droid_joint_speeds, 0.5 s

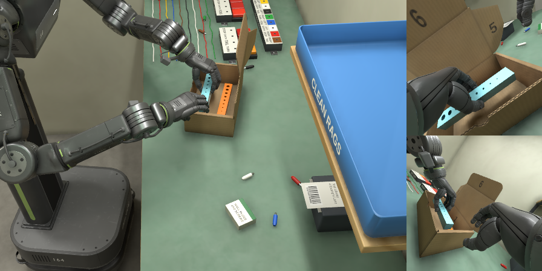R joints 16 42 -19 106 78 -40 -25, 543 -162 991, 32 45 -83, 64 54 54, 35, tips 12 16 105, 18 63 105, 3 63 105, -11 63 103, -23 65 92. L joints 32 13 -44 98 7 -68 45, 569 -3 934, 17 -20 -97, -97 12 -20, 20, tips 12 -20 105, 17 -53 105, 4 -53 105, -11 -52 102, -23 -52 92. Torso joints 788. Base. Camera 652 -1052 1835, -6 69 -72, 100 9 0

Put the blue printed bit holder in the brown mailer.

[0.00, 0.00, 0.00, 0.01, 0.00, 0.00, 0.01, 0.56, 0.000, 0.000, 0.000, 0.000, 0.000, 0.000, 0.000, 0.000, 0.000, 0.000, 0.000, 0.000, 0.000, 0.000, 0.000, 0.05, 0.03, -0.15, -0.22, 0.10, 0.16, 0.08, 0.94, 0.000, 0.000, 0.000, 0.000, 0.000, 0.000, 0.000, 0.000, 0.000, 0.000, 0.000, 0.000, 0.000, 0.000, 0.000, -0.002, 0.000, 0.000, 0.000]
